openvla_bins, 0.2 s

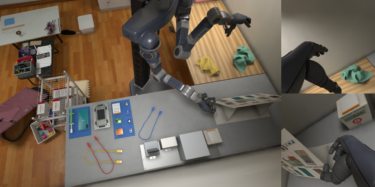R 508 75 1058, 93 -12 35, 11 99 6, 16, tips 17 25 107, 17 69 108, 6 44 74, -10 41 65, -21 39 58. L 606 -394 974, 50 28 82, -84 36 40, 96, tips 15 12 123, 21 -106 124, 4 -106 125, -13 -107 122, -28 -104 102. Base. Camera 1157, -1 -41 -91

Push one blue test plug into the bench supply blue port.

106 126 126 118 108 113 44 128 128 128 128 128 128 128 128 128 128 128 128 128 127 129 128 128 128 128 128 128 255 128 128 128 128 128 128 128 128 128 128 128 128 128 128 128 128 128 128
